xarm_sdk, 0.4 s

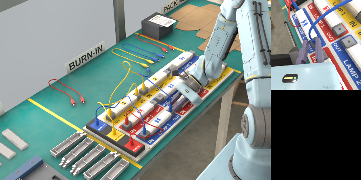R 438 -92 854, 29 80 -53, 94 -35 -1, 21. Base. Camera -180 798 1750, 53 -59 -61, -77 -64 -4
arm.set_servo_cartesian([437.7, -91.6, 853.8, -178.4, -57.8, 68.2])
arm.set_gripper_position(242)
base.move(0.0, 0.0, 0.0)

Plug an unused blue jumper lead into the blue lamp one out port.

arm.set_servo_cartesian([435.5, -107.4, 872.4, -178.9, -56.9, 69.4])
base.move(0.0, 0.1, 0.0)
